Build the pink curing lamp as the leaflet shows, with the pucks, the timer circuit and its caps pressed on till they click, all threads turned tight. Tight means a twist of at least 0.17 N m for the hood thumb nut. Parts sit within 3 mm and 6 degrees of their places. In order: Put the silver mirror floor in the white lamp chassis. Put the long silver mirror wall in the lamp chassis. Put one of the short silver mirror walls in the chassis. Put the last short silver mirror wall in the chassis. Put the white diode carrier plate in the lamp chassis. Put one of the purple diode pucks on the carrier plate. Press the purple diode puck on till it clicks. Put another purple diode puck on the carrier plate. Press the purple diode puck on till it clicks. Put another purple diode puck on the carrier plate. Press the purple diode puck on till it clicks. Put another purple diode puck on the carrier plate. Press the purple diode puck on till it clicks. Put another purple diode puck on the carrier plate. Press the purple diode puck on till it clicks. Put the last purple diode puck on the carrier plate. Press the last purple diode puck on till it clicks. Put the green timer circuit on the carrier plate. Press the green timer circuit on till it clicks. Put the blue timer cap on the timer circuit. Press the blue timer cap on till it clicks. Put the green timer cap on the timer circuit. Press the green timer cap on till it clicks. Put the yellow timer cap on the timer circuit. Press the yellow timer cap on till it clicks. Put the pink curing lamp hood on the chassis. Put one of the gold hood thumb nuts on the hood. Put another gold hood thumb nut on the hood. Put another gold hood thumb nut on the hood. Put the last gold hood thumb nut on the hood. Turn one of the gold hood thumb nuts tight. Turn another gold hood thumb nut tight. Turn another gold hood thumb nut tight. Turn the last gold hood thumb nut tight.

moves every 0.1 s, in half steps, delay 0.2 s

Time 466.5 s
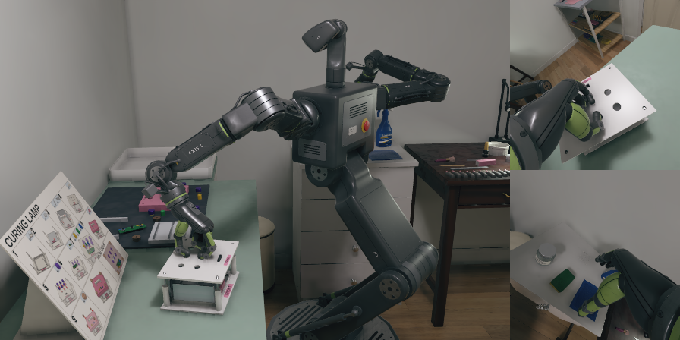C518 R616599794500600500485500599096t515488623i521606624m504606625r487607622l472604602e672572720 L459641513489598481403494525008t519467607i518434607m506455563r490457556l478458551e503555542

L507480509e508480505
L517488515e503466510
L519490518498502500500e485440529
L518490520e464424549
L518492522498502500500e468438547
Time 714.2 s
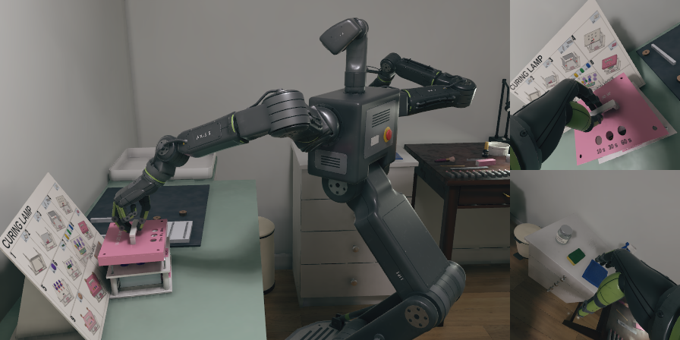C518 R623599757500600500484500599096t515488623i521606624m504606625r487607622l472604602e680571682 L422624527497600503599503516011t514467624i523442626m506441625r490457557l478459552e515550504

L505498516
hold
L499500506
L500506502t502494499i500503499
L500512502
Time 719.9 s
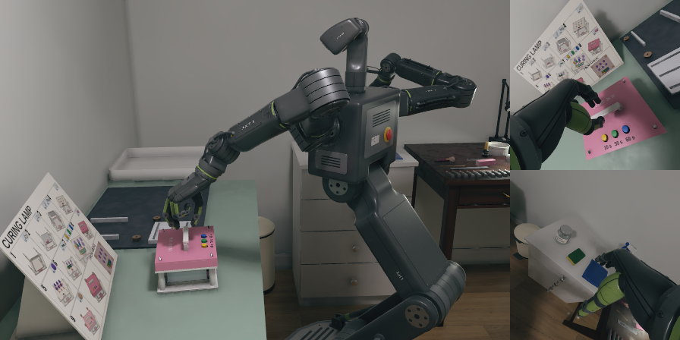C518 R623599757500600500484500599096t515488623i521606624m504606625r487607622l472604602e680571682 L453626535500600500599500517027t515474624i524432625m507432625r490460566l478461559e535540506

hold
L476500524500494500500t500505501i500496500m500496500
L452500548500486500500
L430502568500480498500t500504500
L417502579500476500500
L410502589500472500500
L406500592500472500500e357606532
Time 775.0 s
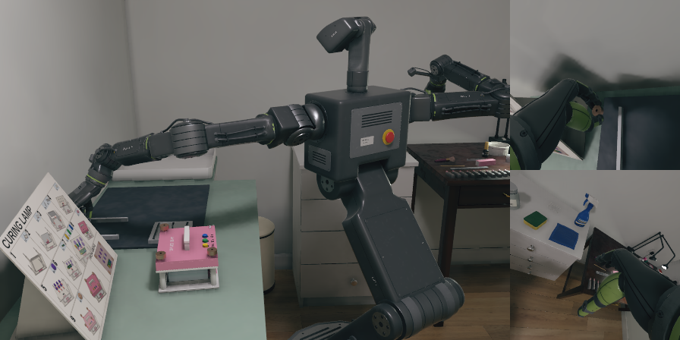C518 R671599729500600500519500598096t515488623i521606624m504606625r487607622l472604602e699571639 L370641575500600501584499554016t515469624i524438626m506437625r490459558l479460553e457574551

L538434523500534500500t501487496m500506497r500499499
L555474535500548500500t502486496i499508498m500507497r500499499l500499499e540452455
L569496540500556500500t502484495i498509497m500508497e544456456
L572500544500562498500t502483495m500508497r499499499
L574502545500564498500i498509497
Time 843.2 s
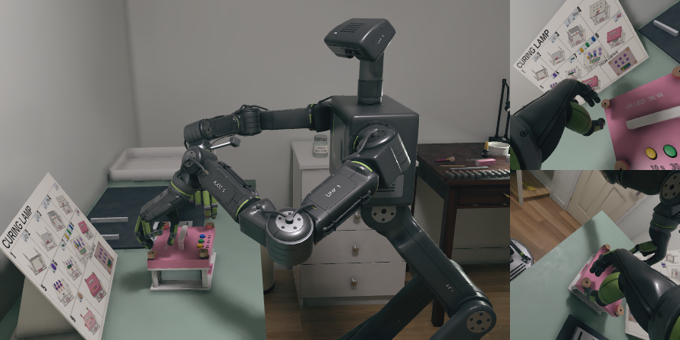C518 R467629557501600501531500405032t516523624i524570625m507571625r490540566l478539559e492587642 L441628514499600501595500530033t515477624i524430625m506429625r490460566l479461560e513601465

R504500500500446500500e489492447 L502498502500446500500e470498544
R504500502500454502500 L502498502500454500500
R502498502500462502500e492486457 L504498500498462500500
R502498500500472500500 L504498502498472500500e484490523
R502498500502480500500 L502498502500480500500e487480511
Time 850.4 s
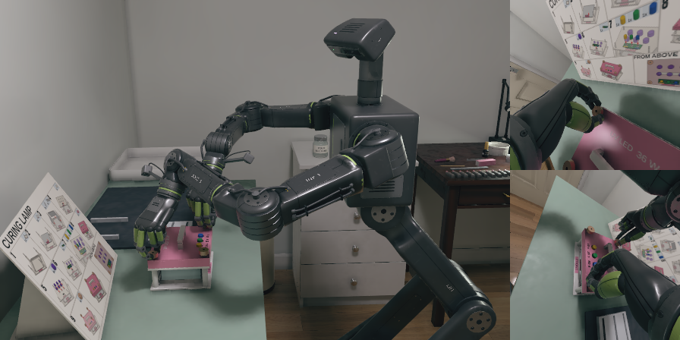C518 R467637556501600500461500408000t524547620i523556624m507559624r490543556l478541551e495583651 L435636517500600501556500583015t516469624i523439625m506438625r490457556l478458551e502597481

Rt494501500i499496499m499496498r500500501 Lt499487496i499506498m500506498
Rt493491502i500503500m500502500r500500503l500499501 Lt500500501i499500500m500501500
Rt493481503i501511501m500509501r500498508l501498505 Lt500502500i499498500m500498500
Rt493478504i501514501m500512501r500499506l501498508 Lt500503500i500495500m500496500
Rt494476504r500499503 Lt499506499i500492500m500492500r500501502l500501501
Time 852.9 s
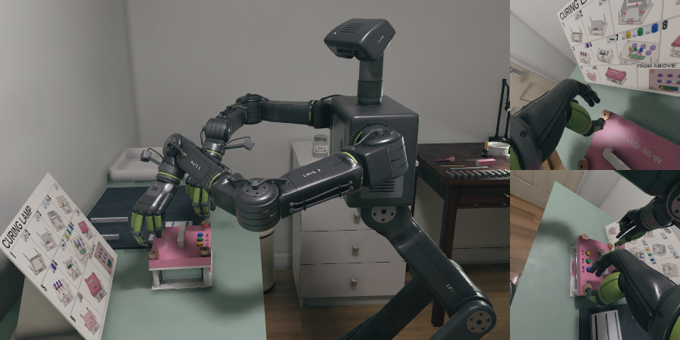C518 R467627556501600501461501408032t515523624i524570625m506571625r490540566l479539559e494577651 L436626516500600500555500583032t515477624i523430625m506429625r490460566l479461560e502592480

L502496504 B499480558
B500478564
B500478565
B500480559
B499483550
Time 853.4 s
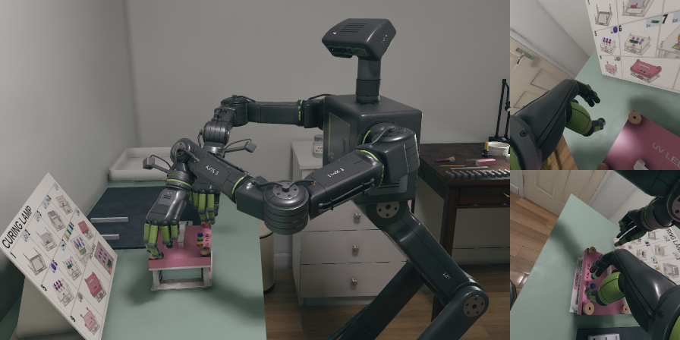C518 R471627544501600501480501402032t515523624i524570625m506571625r490540566l479539559e477577641 L448626498500600500538500593032t515477624i523430625m506429625r490460566l479461560e522592476

B499488536
B500494518
hold
hold
hold
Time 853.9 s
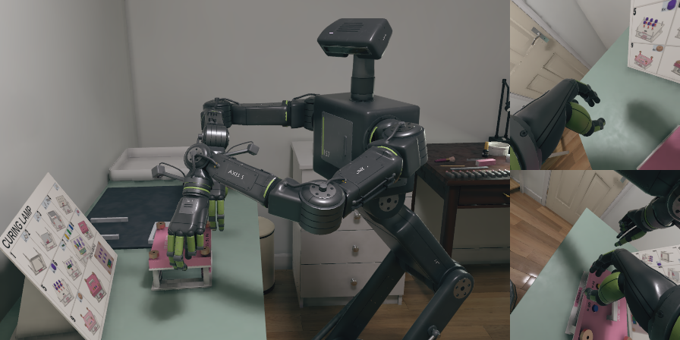C518 R475627536501600501494501400032t515523624i524570625m506571625r490540566l479539559e469577634 L459626488500600500524500597032t515477624i523430625m506429625r490460566l479461560e532592476

hold
hold
hold
hold
hold
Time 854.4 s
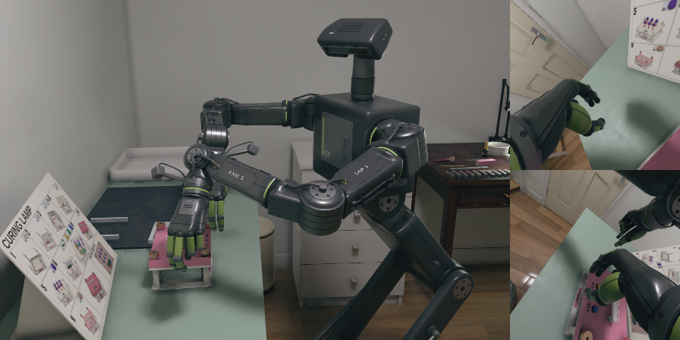C518 R475627535501600501494501400032t515523624i524570625m506571625r490540566l479539559e469577635 L459626487500600500525500597032t515477624i523430625m506429625r490460566l479461560e532592475

R485498511500490500500 L505498514500508500500
R466498521500480500500 L509498531500518500500
R449498532500472500500 L512498543500526500500
R437498537500464500500 L514498551500530500500
R422500543500458500500 L515498558500536500500
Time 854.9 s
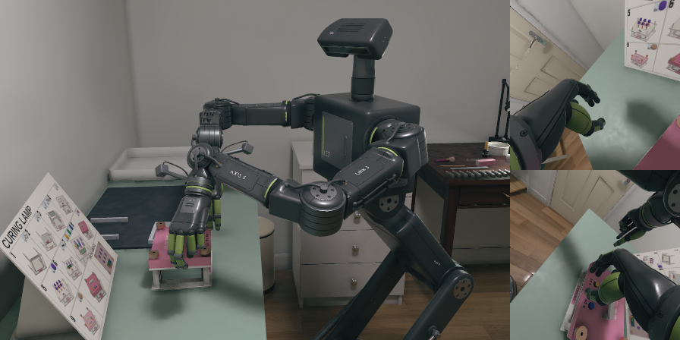C518 R470628538501600501504501400032t515523624i524570625m506571625r490540566l479539559e469579638 L460626491500600500533500594032t515477624i523430625m506429625r490460566l479461560e533593475

R415500549500452502500 L517498564500540500500
R417500549500450502500 L519498564500540500500
R424498544500454502500 L517498560500538500500
R434498538500460502500 L514498551500532500500e500500500
R447500532502468502500 L512500541502526500500e502496496
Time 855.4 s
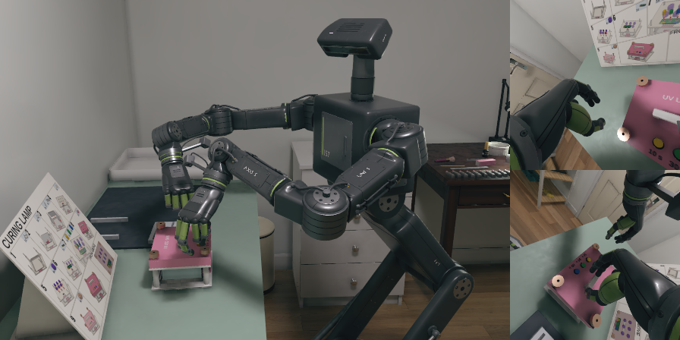C518 R448628551501600501545500410032t515523624i524570625m506571625r490540566l479539559e470584634 L464626508499600500564501577032t515477624i523430625m506429625r490460566l479461560e534595474

R464506521502478502500 L510504529502518500500e502502498
R479512512502488500500 L507510517500510500500
R491508507500494500500 L503508508500506500500
R498502504500498502500 L504502504
hold
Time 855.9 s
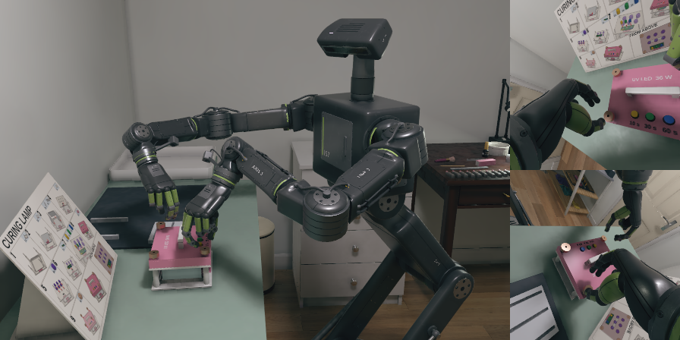C518 R437629557502600501563500423032t515523624i524570625m506571625r490540566l479539559e470583625 L466628516499600500577500564032t515477624i523430625m506429625r490460566l479461560e535595474

L502500500
R502498500
L502498500
hold
hold
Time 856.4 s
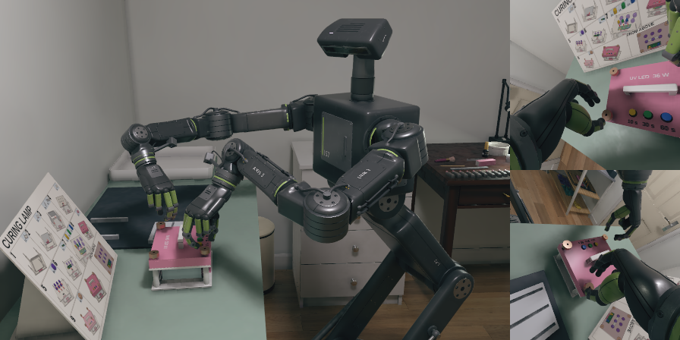C518 R436630557501600501564500423032t515523624i524570625m506571625r490540566l479539559e470583625 L466629516499600500578500563032t515477624i523430625m506429625r490460566l479461560e535596474

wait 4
R504498500
hold
hold
hold
R494504499 L503506508
R486512499 L505514514
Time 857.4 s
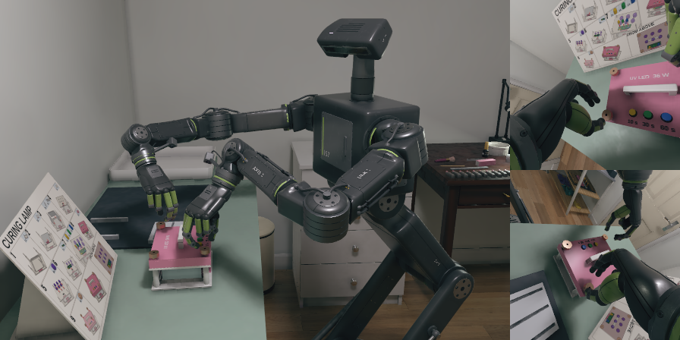C518 R436630557501600501564500423032t515523624i524570625m506571625r490540566l479539559e470584626 L466628517499600500577500563032t515477624i523430625m506429625r490460566l479461560e535596474

R488516499 L503520512
R494518499500498500500 L503520506
R500518500 L504518502
R504516500t500505500i500495500m500496500 L502516500t500496500i501503500m500504500
R504510500 L502510500
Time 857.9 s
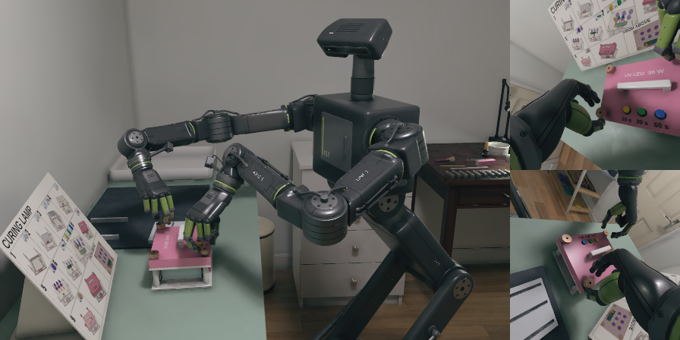C518 R433634557501600501564500423032t515523624i524570625m506571625r490540566l479539559e470585621 L467633519499600500577500563032t515477624i523430625m506429625r490460566l479461560e535599475

R502502502t500505500i500495500m500496500 Lt500496500i500503500m500504500
Rt500499500i500495500m500496500 Lt500497500i500504500m500504500
Rt500499500m500496500 Lt500497500m500504500
Rt500503500i500499500m501500500 Lt500497500i500504500
Rt501510498i499497499m500498499r500500499l500500499 Lt500499500i500499500m501500500
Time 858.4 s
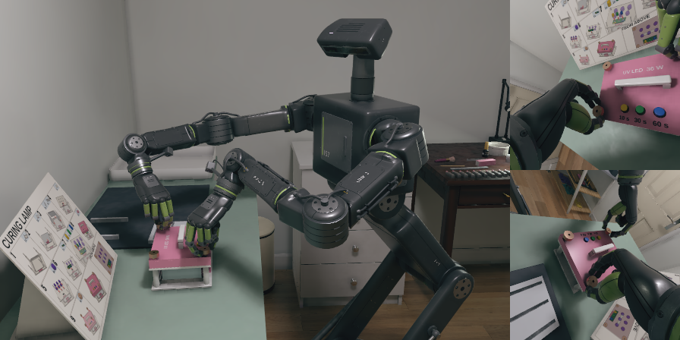C518 R433636557501600501564500423023t515526625i524563626m506565625r490540566l479539559e470586621 L467635519499600500577500563022t515472624i524435625m506435625r490460566l479461560e535600475

Rt501516496i499494498m500495498r500500497l500500497 Lt500494499i499501500m500502499r500500499l500499499
Rt502519494i499492497m500493497 Lt501487497i499504499m500505498r500500497l501500497
Rr500500497l501500497 Lt501487496i499505498m500506497l501500497
R504496498500504500500r500500497l501501498 L502498500500504500500r500500497l501500497
R504496498500522500500i498492498l501501498 L500496500500522500500t501485495i499507498m500508497r500500497l501500497
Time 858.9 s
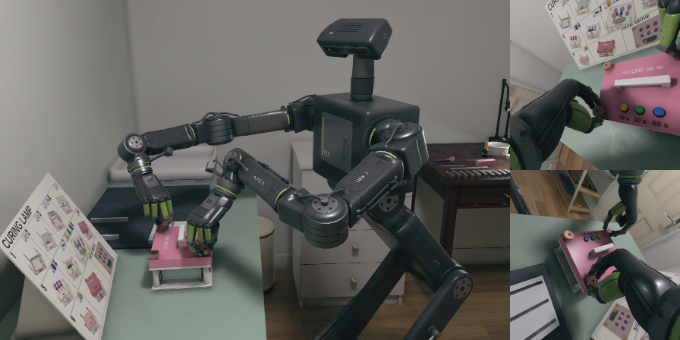C518 R433636557501600501564500423017t515530624i524562625m506563624r490540563l479539556e470586621 L467635519499600500578500563017t515470624i523437625m506437625r490460564l479461557e535600475

R504496498500544500500r500500497l500500498e495500558 L500496500500544500500r500500497
R502496498500570500500t502517495l500500498 L500496500500570500500t501484496r500500497l500500498
R502496500500590500500r500501497l500500498 L502496500500590500500r500500497l500500498e552482452
R502496500498590502500 L502498500502590500500t501485496i500504499m499507498l500499498
R500496500498582502500 L502498500502582500500t501484495i499506499r500499498
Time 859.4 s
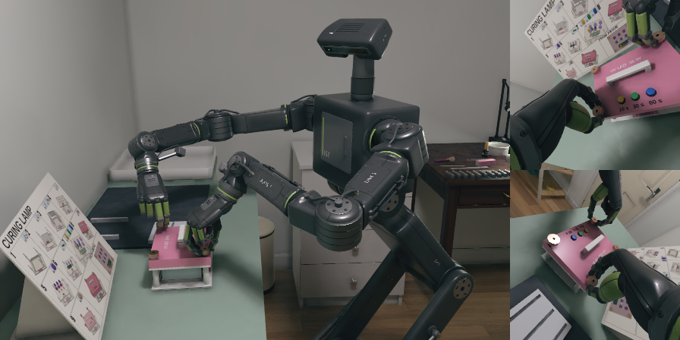C518 R434636557501600502519502402017t514530624i524561625m507563624r491540559l479540553e470586638 L467635519500600500598500518017t516469624i523438624m506438625r490460559l479461554e544597467

R500494498498578500500r499501498l500501499 L502498502502576500500m500508497l500499499e524482480
R500494500498576500500 L500498502502574500500t500485495m500508497r499499498l500499499
R502496500498574500500e501492508 L502498500500574502500r499499499
R502496500500576500500e501530492 L502498500500576502500t499488496i500504499m500506498l500499499
R500496502500584500500m499493497r500502499l500501499e500542480 L502498502500582500500t499487496i500504498r500499499
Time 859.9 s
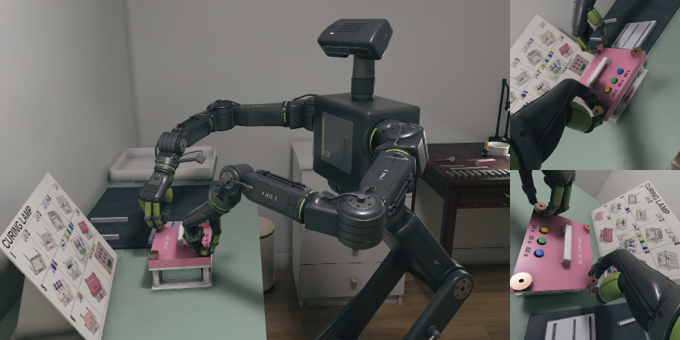C518 R434637557501600501448501415016t514531624i523561625m507564624r490542556l478541551e471581648 L467635519500600501585500447016t516469624i523438625m506438625r490459557l479459552e549593462

R498496504498590500500t503513496i499493497 L502498502500590500500t499489497r500499499
R498496504500596500500t503512497i499494498m499493498 L504498502500596500500t499487496r500499499
R500496504500602500500t502509497i499495498m500494498 L504498502500600500500t499485495i499506498m500507497r500499499
R502498504500602500500e495498415 L504498502500602500500
R502498504500594500500t500506498i499497499m500497499e498488411 L504498502500596500500t500491497i499503499m500505498
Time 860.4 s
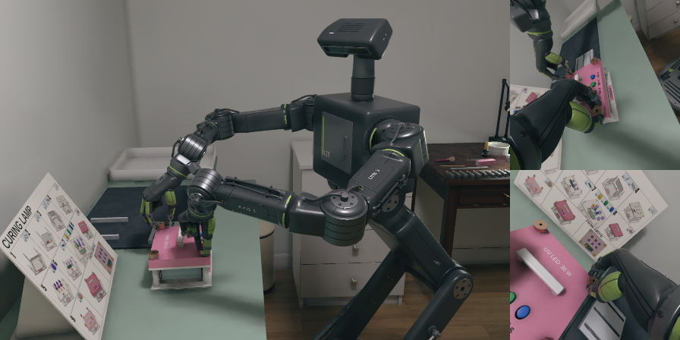C518 R433636556501600501401501484016t516531624i524562625m506564624r490543555l478542551e470587637 L467635519500600501516501401016t516469624i524438625m506437625r490458556l478459551e538594470

R502496504502574500500t500501500i500499500m500499500 L504496504500576500500t500499500i500501500m500501500
R504496504502542500500t500498500i500502500m500503500 L504496504498542500500t500502500i500498500m500498500
R504498504500496500500t500497500i500505500m500505500 L504496502498496500500t500503500i500495500m500496500
R504498502500454500500t500494500i500508500m500507500r500498502l500499502 L504498500498454502500t499505500i500493500m500492500r500501502l500501501
R502498500500422500500i500507500m500505500r500499504l500499503e496492568 L502498500498422502500t499505500m500494500r500503503l500501503e555512443
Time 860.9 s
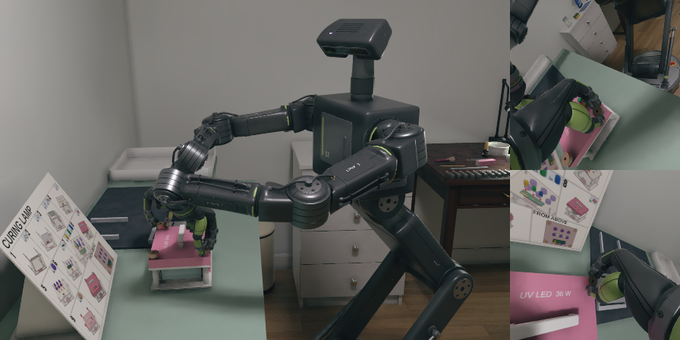C518 R433636557500600501406500533021t516528624i524564625m506566624r490543555l478542550e470586624 L467635519501600501466501406022t516473624i524436625m506436625r490457556l478459551e527592481

R502498500500406500500i500504500m500502500r500498507l501498506 L500498500500406500500t499503500i500496501r500502506l501503504
R502496500500400500500l501499503 L502500500500400500500r500501504l501501505
R502498500500400500500m500500501r500500504l500500502 L500500500500400502500
R502498502498406500500r500500502l500500502e507494553 L502498500500408502500r500500502l500500503e549488462
R502498502498412500500t499500500r500500502e505488535 L502496502502414500500r500500502
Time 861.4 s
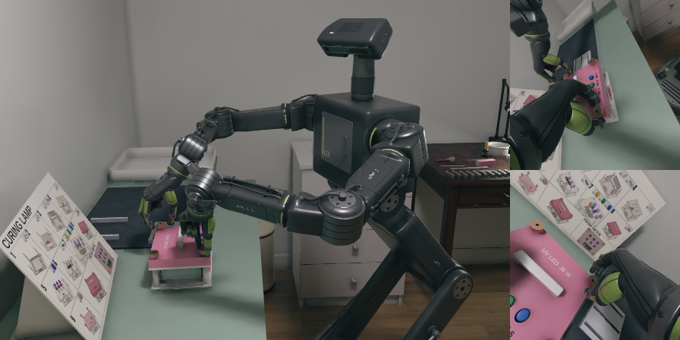C518 R433636557501600502413502452032t516523624i524570625m506571625r490541563l478540556e471585643 L467635519500600500548500412032t515477624i524430625m506430625r490460561l479461556e544594466

R500496500498418500500r500500502 L502498502502418500500r500500502l500500502e521512490
R500498500498422500500r500500502l500500502 L502500502500420500500r500500502e507548509
R500498500498422500500r500499501 L500500500500420500500r500500502l500500501e496558520
R502498500498420500500r500499501 L500496500500420502500r500500502
R502498500500418500500t500503500i500497500m500496500l501499501 L500498498498418500500t500497500i500504500m500503500
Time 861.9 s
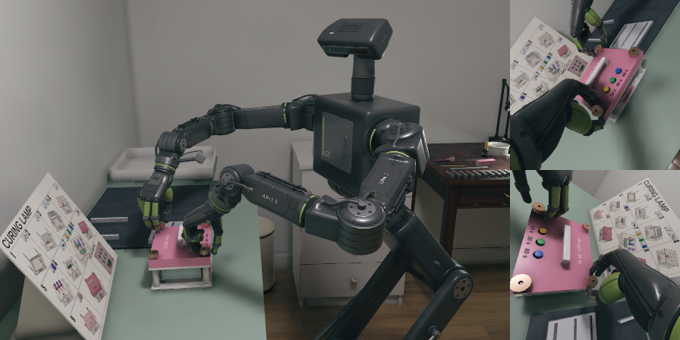C518 R433636557502600502472502404032t515523624i524571625m506571626r490541566l478540559e471585647 L467635519500600501596500471032t515477624i524430626m506430625r490460565l478461559e549600464

R504498500500412502500t500505500i500496500m500494500 L500498500498412500500t500495500i500506500m500505500
R504498500500404502500i500496500 L502498500500404500500
R504498500500416500500t500504500i500496500m500495500 L502498500500416500500t500496500i500505500m500505500
R504498498500438500500t500504500i500496500 L502498500498438500500t500496500m500504500
R502496500500480502500t500501500i500501500m500499500 L504498500498480498500t500499500m500501500
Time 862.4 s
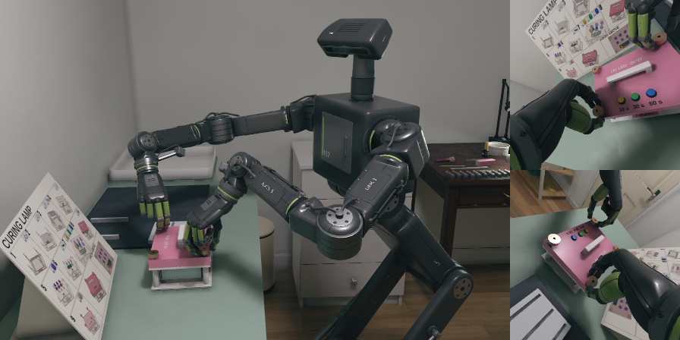C518 R433636557502600501551500414023t515527624i524566625m506565626r490540566l479539560e470588627 L466635519499600501587500550022t515472624i524436626m506435625r490460566l478461559e539605474

R502496500500524502500t500506499i500499500m500498499r500500499l500500499e497498532 L504498500498526498500t501493498i499503499m500502499r500500499l501500499
R502498502502564502500t500513497i499497499m500495498r500500497l500500497 L502500500500564500500t501488496i499506497m500505497r500500497l501500497
R502496500502588500500t501515495i499494498m500494497l501500497 L502500500500588500500t500490497i499505498
R502496500500592500500r500500497 L504498500500592500500t499489497i499505498r500500497e548480456
R502496500498586502500t502514496i500496499m499492497r500500497l501501497 L502496498500586500500t499488496m500505498r500500497l501499498
